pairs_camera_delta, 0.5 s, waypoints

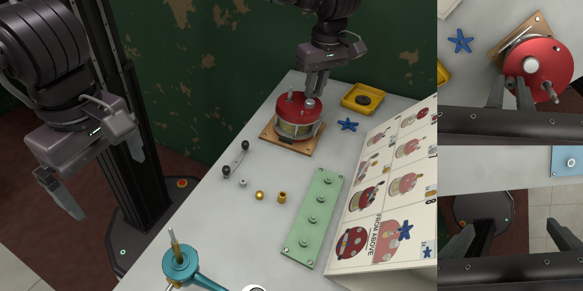R -162 51 400, 3 71 70, -51 61 -60, 110. L 234 -133 668, 3 71 70, -96 21 -18, 16. Base. Camera 489, -3 -71 -70

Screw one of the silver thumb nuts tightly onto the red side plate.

R: position x=+0 y=+0 z=+0 rotation rx=-0.1 ry=+0.0 rz=+0.0 | L: position x=+1 y=+0 z=+1 rotation rx=+1.9 ry=+46.8 rz=+45.7 grip=-16 | base forward=+0 left=+0 turn_left=+0.0
